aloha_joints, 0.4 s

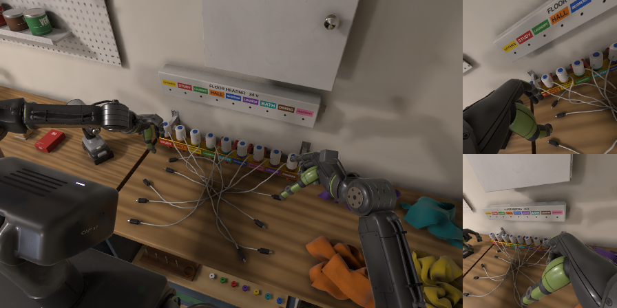R joints 80 85 -54 111 114 -60 42, 438 -280 310, 1 72 -69, 100 0 2, 72, tips 15 -12 123, 15 106 124, 6 44 74, -10 41 66, -21 39 60. L joints 118 43 -112 110 70 -66 86, 535 158 192, 7 -12 -99, -98 -20 -4, 51, tips 15 -14 125, 23 -80 126, 6 -79 125, -10 -40 66, -22 -39 59. Torso joints 426. Base. Camera -59 -299 875, 66 22 -72, 33 -94 1
[2.067, 0.754, -1.953, 1.915, 1.220, -1.160, 1.502, 0.53, 0.015, -0.014, 0.125, 0.023, -0.080, 0.126, 0.006, -0.079, 0.125, -0.010, -0.040, 0.066, -0.022, -0.039, 0.059, 1.395, 1.482, -0.936, 1.930, 1.998, -1.043, 0.738, 0.75, 0.015, -0.012, 0.123, 0.015, 0.106, 0.124, 0.006, 0.044, 0.074, -0.010, 0.041, 0.066, -0.021, 0.039, 0.060, 0.426, 0.000, 0.000, 0.000]

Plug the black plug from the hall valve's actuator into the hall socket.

[2.067, 0.754, -1.953, 1.915, 1.219, -1.160, 1.502, 0.73, 0.015, 0.013, 0.123, 0.015, -0.106, 0.124, 0.006, -0.044, 0.076, -0.010, -0.041, 0.065, -0.021, -0.039, 0.059, 1.395, 1.482, -0.936, 1.930, 1.998, -1.044, 0.738, 0.74, 0.016, -0.012, 0.123, 0.015, 0.105, 0.124, 0.006, 0.043, 0.075, -0.010, 0.041, 0.066, -0.021, 0.039, 0.059, 0.426, 0.000, 0.000, 0.000]
